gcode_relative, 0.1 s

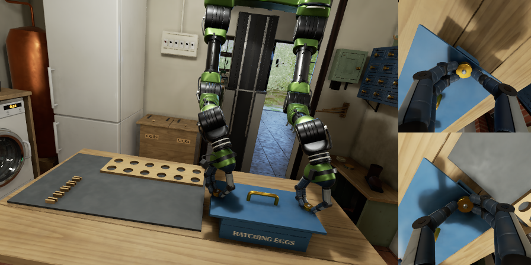R 648 -141 99, -1 0 -100, -71 -70 0, 21, tips 0 -20 144, 12 17 146, -12 19 146. L 658 153 99, 0 -1 -100, 87 49 -1, 20, tips 0 20 144, 12 -20 146, -12 -15 146. Base. Camera 1277 -205 501, -95 -3 -32, -7 99 12

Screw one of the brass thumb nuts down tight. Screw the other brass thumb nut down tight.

T1 G91 G1 X-0.3 Y-0.2 Z3.6 A0.0 B0.0 C0.0 S23.8
T1 M100 (thumb) 0.0 -1.8 0.2
T1 M100 (index) 0.0 2.3 0.3
T1 M100 (middle) 0.0 1.5 0.1
T2 G91 G1 X-0.4 Y0.0 Z2.3 A0.0 B0.0 C0.0 S23.8
T2 M100 (thumb) 0.0 2.2 0.2
T2 M100 (index) 0.0 -2.4 0.1
T2 M100 (middle) 0.0 -2.4 0.3
